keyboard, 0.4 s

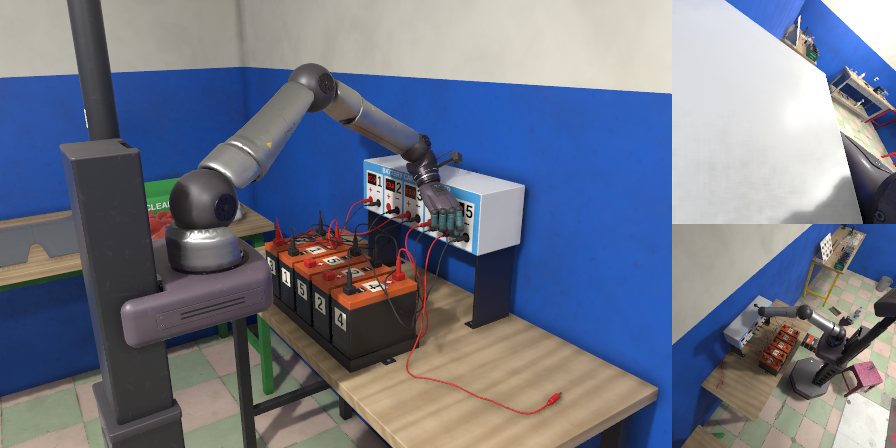R 263 454 1245, 8 100 0, 38 -3 -93, 2, tips 13 35 105, 18 59 108, 7 45 63, -10 43 56, -22 42 51. Base. Camera 1502, -1 32 95, 100 2 0

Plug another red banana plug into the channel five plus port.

> a8 r22 s5 z4 thumb 2 -1 0 index 0 1 0 middle 0 -1 3 ring 0 -2 3 little 0 0 3
